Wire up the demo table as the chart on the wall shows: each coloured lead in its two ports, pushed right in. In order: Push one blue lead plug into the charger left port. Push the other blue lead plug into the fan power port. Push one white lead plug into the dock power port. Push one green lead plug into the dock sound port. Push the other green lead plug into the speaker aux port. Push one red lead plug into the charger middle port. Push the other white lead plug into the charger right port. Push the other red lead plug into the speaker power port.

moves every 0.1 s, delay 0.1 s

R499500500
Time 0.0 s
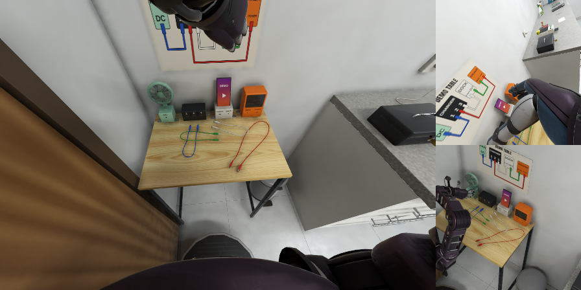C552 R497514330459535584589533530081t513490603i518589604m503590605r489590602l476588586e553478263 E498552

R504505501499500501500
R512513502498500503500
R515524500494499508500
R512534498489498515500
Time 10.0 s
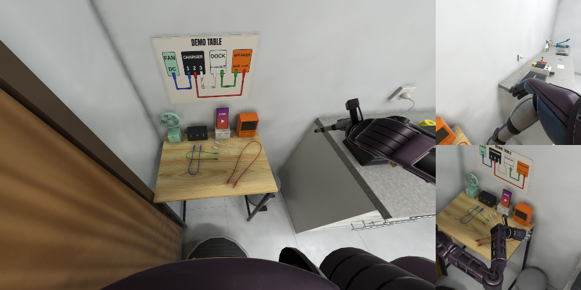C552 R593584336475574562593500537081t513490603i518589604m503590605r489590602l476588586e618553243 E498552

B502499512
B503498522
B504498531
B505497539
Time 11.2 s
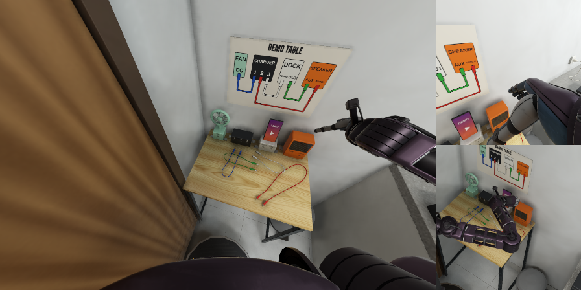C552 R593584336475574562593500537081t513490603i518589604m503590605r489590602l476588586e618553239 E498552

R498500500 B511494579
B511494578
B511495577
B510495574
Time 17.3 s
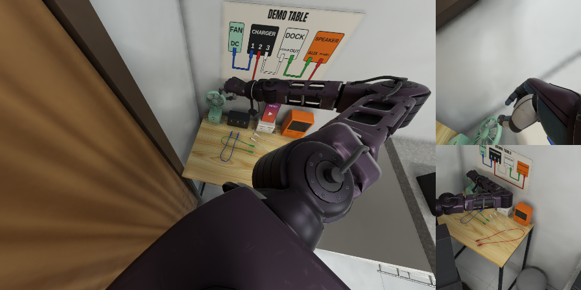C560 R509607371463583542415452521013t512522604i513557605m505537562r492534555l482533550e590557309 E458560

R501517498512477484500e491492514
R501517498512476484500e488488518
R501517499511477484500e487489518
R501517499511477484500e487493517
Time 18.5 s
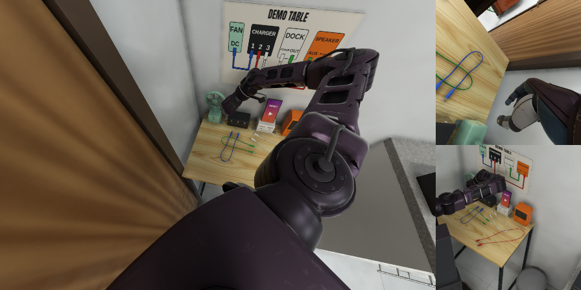C560 R512630370474584547444527421013t513521605i513557605m505537562r492534555l482533550e572551329 E458560

R501517499506475483500
R501518499506475483500
R501518498505475483500e478506511
R501517499504475482500
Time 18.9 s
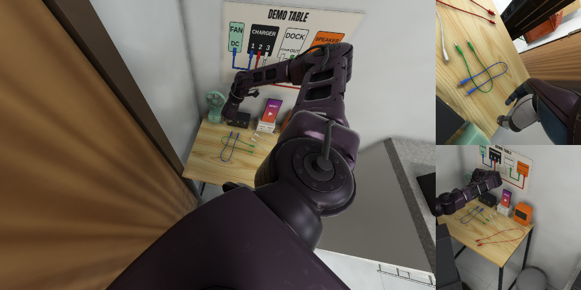C560 R513638370477586545486543411013t513521605i513557605m505537562r492534555l482533550e562553334 E458560

R502518498504476481500
R501518498504476482500e473509510
R501518498503476481500e473511508
R501518498502476481500e472515507
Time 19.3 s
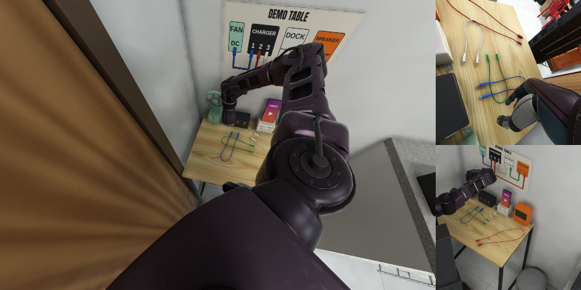C560 R514646369485589543531545416013t513521605i513557605m505537562r492534555l482533550e550556339 E458560

R501518498502476480500
R502519498502477480500
R501520498502477479500
R501520498502478478500
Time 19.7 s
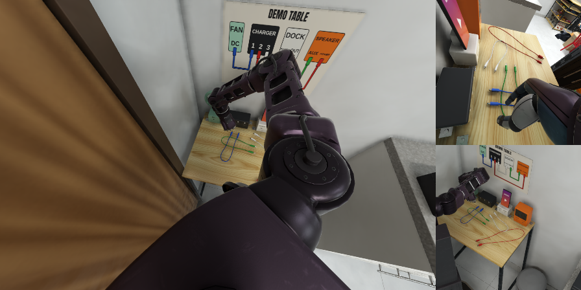C560 R515653369495591542565535432013t513521605i513557605m505537562r492534555l482533550e540561340 E458560

R501519498501479479500
R501518498501482481500
R501516497501485484500
R501517497501491490500
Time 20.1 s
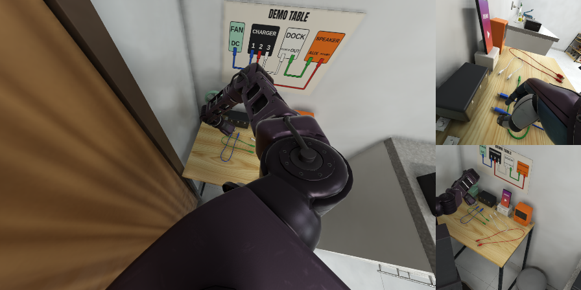C560 R517662369509590544590511457013t513521605i513557605m505537562r492534555l482533550e525569340 E458560

R501517498
R501511498
hold
R500500499
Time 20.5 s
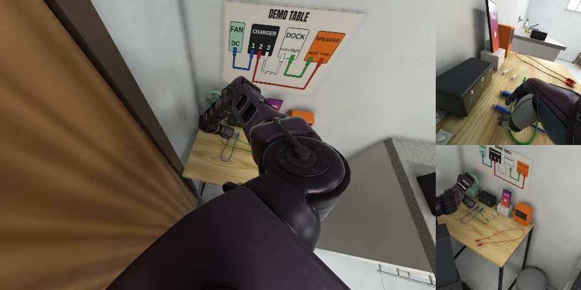C560 R517669369514588545594503465013t513521605i513557605m505537562r492534555l482533550e519576337 E458560

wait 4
R501499499
hold
hold
R500499498
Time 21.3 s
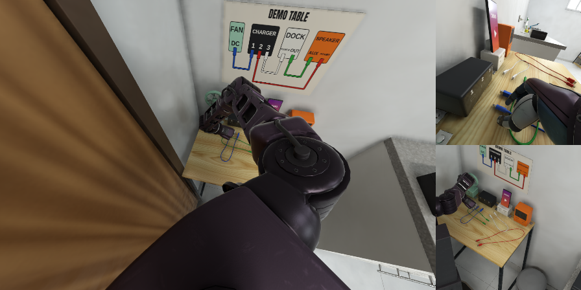C560 R517669369514588545593504465013t513521605i513557605m505537562r492534555l482533550e520576337 E458560

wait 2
R501500499
R503501499
R505501499
R506501499500499500500
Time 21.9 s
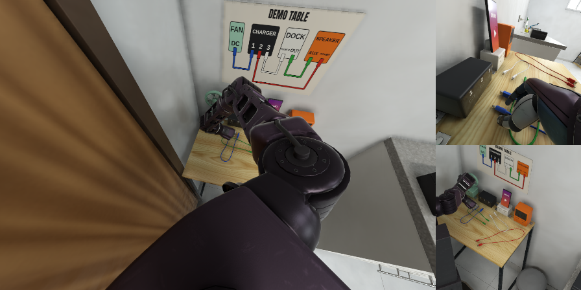C560 R519669369514588545593504465013t513521605i513557605m505537562r492534555l482533550e520576337 E458560

R506501499
R505501499
R503502499
R501504499
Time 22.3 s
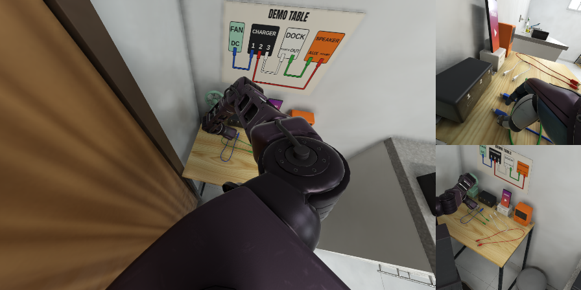C560 R521670369513588545594504466013t513521605i513557605m505537562r492534555l482533550e521576337 E458560

R500505499
R499505499
R499504499
R500503498
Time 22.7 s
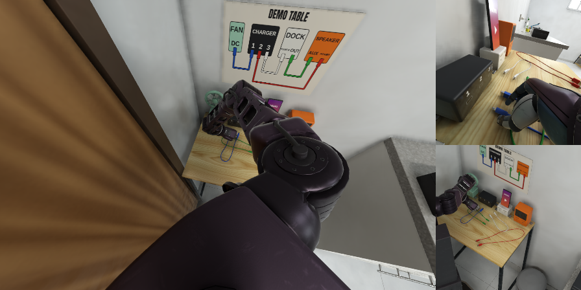C560 R521672369513588545594503465013t513521605i513557605m505537562r492534555l482533550e521578336 E458560

R500502499
R500502499
R500502499
R500502499
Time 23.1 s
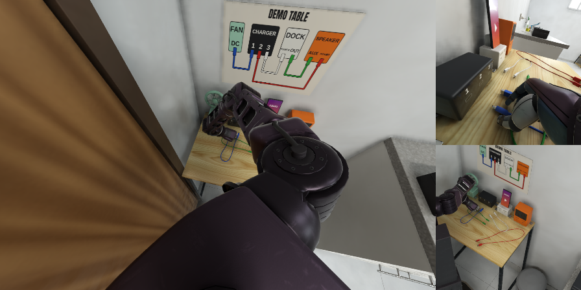C560 R521674369513588545594504465013t513521605i513557605m505537562r492534555l482533550e520580335 E458560

R500502499
R500499499i500500501
hold
hold
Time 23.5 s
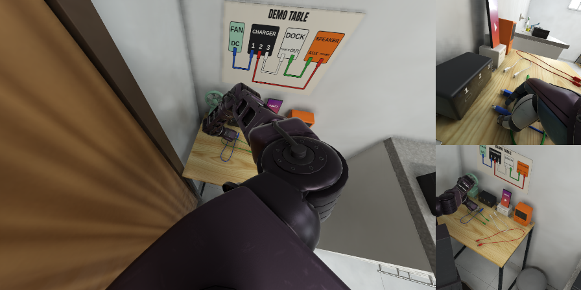C560 R521674369513588545594504465013t513521605i513557605m505536562r492534555l482533550e520580336 E458560

hold
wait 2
R499500499t500505500i500494500
hold
Rt500505500i500493500
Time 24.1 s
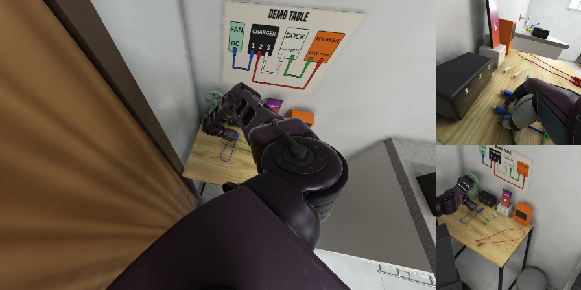C560 R521674369513588545594503465008t513525605i513554606m505536562r492534555l482533550e520580336 E458560

Rt500505500i501492500
Rt500505500i501493500
Rt500505500i501492499
Rt500502500
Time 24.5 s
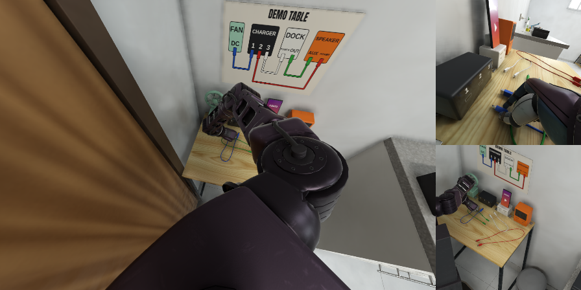C560 R521674369513588545594503465001t513529605i514548607m505536562r492534555l482533550e520580336 E458560

Rt501509497i502488496m500500499r500500499l501500499
Rt502518492i504480491m500500497r500500497l501500498
Rt502521491i504478489
Rt501518493i503482492m500500497l501500498
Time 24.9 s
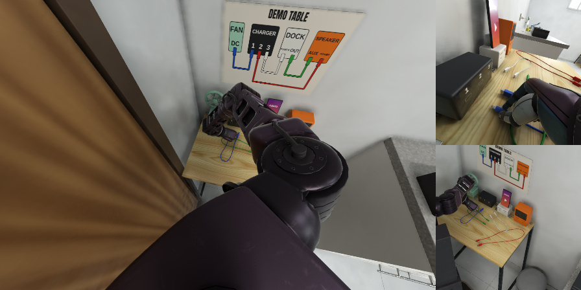C560 R521674369513588545594504465000t513530604i514545606m505537560r492534553l482533549e520580336 E458560

Rt502520492i504480491m500500497r500500498l501500498
Rt502522490i504479489r500500498
Rt503523489i504477488m500500497r500500498l500500498
R500500499r500500498l500500498
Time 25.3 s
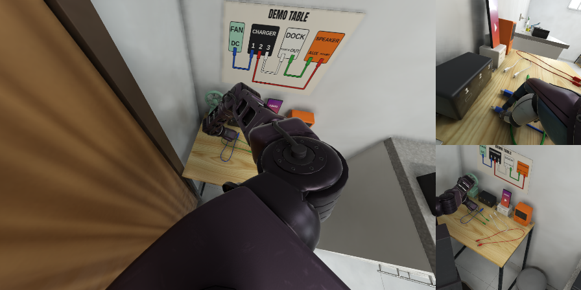C560 R521674369513588545594504465000t513530604i514545606m505537557r492534551l483533547e520580336 E458560

Rm500500498r500500498
Rm500500498r500500498l500501498
Rt502519492i504480490r500501498
Rt501513495i502486494m500501499
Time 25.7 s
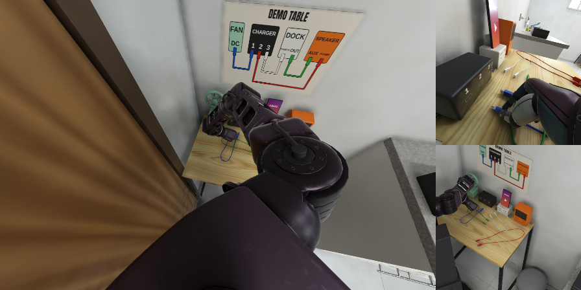C560 R521674369513588545594504465000t513531604i514544605m505537554r492534549l482533544e520580336 E458560

Rt500507498i501492497m500501500r500502500l500501500
Rt500506498i501493497m500500502r500501502l500500501
hold
Rm500499503r500499502l500500502
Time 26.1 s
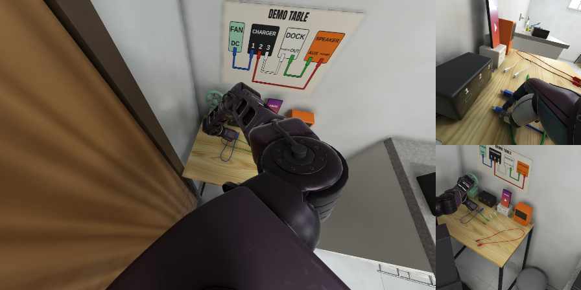C560 R521674369513588545594504465000t513530604i514545606m505537556r492535550l482534545e520580336 E458560

R497500500500499500500r500499502
R493499502500497500500m500500502
R489499503500494500500t501507498i501492498l501500501
R487499503500489500500
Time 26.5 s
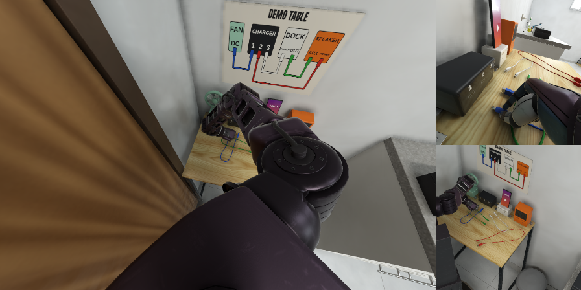C560 R518674370511588546595504470000t512530604i514546606m505537558r492534552l482534546e519580335 E458560

R487499502500486500500
R488499502500484500500m500500499r500500499l500500499e502499501
R488500502500483500500e506500500
R489500501500483500500t501507498r500501499e505500501
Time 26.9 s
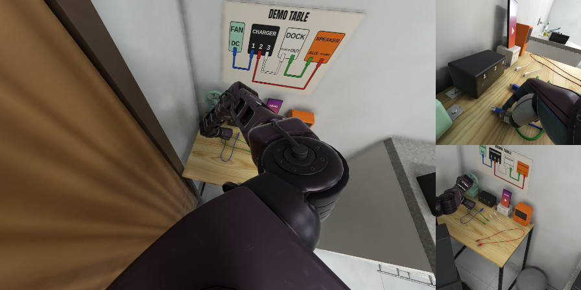C560 R513673371502588547599503489000t513531604i514544606m505537558r492534551l482534546e518579336 E458560

R488500501500483500500m500500499e505500501
R487500501500483500500e506500500
R487501501500484501500i501493497e504501500
R486501500500486501500i501493497m500500501l500500501e503502500
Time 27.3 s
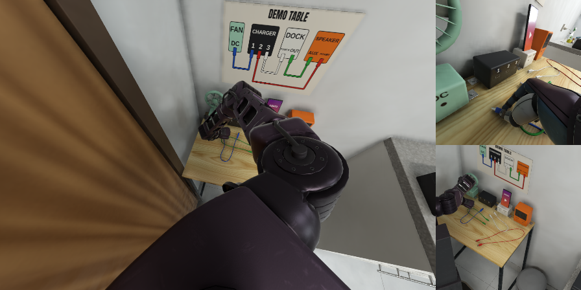C560 R508673372491589546599503514000t513533603i514544606m505537557r492535551l482534546e521579336 E458560

R486502500500489500500r500499501e502504499
R488502500500493500500i501494498
R491502500t500505498i501492497
Rt500504499i501493498
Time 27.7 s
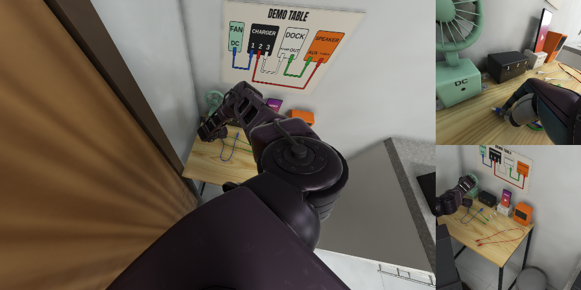C560 R503673372484588544596503528000t514533603i514542605m505537558r492534551l482534546e521579336 E458560

Ri501494498
hold
Rt500507498i501492497
Rt500508497
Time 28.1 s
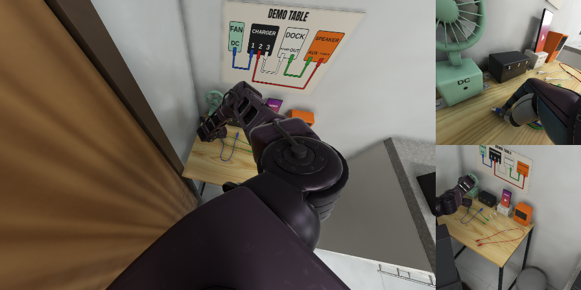C560 R502673373484588544596503528000t513533604i514542605m505537558r492534552l482534547e521579336 E458560

Rt501509497i502490496r499501499
R498503500500500500500t501509497i502489496m500500499l500500499
R499500500t501510497i502489495
Rt500508498i501491496
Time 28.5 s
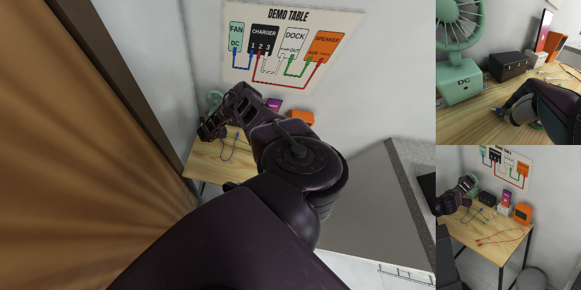C560 R502673373484588544596503528000t513533603i515541605m505537557r491535551l482534546e521579337 E458560

Rt500506498i501493497
Rt500507498i501492497m500500501l501500500
Rt501508497i502491496
R500500499t501509497i502489496
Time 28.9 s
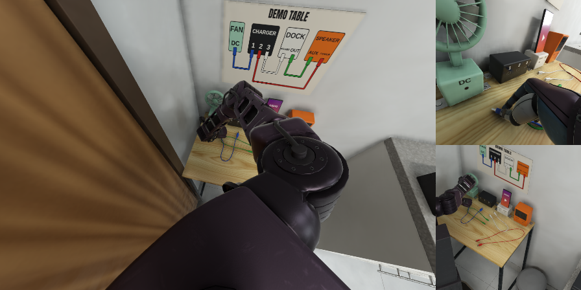C560 R502672372484588544596503528000t513533604i514541605m505537557r491535551l482534546e521579336 E458560

Rt501511496i502488495m500500499
Ri502488494
Rt501513495i502486494r500500499l500500499
R500499499t501514494i502486493m500500499
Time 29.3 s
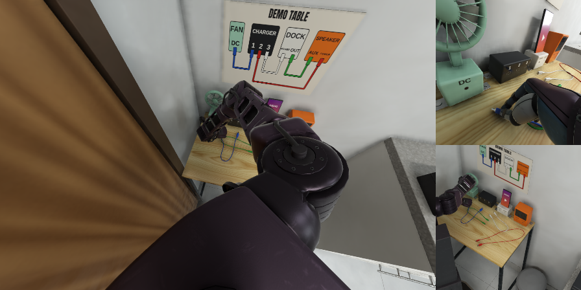C560 R503672372484588544596503528000t513533604i514541605m505537557r491535551l482534546e521579336 E458560

Rt502515493i504485492m500500499
Ri504484492m500500498r500501499
Rt501512495i503488494
Rt501505497i502493497
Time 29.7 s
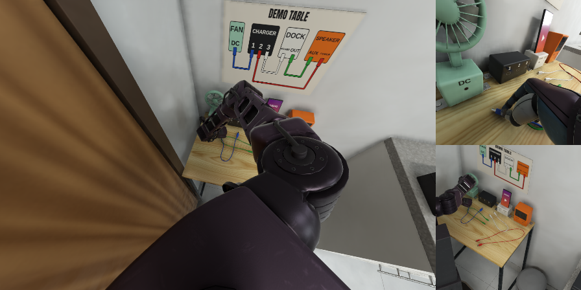C560 R503672372484588544596503528000t512534603i514541605m505537555r491535549l482534545e521579336 E458560

Rt501503498i502496498m500500501r500499500
Rt500494500i500507501m500500504r500500502l501499502
Rt500486501i499517502m500499506r500498504l500500503
Rt499485501i498519502m500500506r500498504l500499503
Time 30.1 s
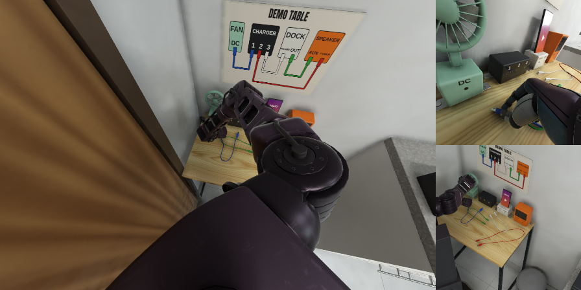C560 R503672372484588544596504528001t512529603i515547606m505536558r492535551l482533546e521579336 E458560

Rt500489501i498513501m500500504r500498503
Rt500496500r500500502l500500501
Ri499500499l500500501
Rl501500501
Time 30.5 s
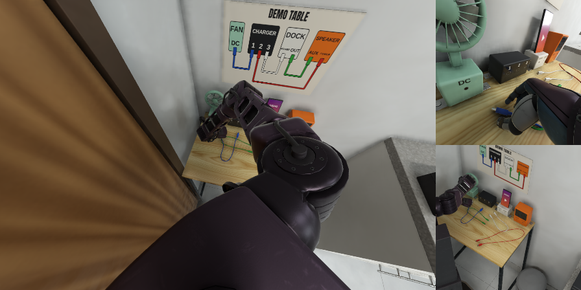C560 R503672372484588544596504528017t512519604i513560606m505536562r492533554l482533549e521579336 E458560

Rt500501500r500500501l501500501
Rt500501501
R499500499l500500501
Rt500501501
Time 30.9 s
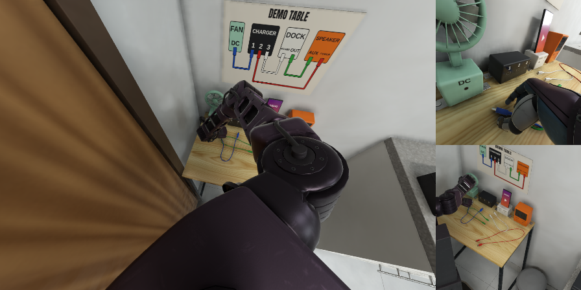C560 R502672372484588544596504528016t512519604i513559606m505536562r492533555l482533550e521579336 E458560

R499497499
R500492499
R500489499
R500489499
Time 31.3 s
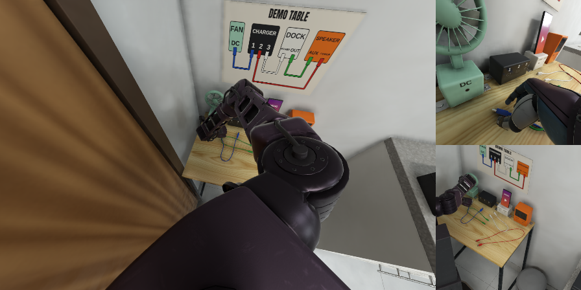C560 R502670372484588544596504528015t512520605i513559606m505536562r492533555l482533550e522577337 E458560

R500492499
hold
hold
hold
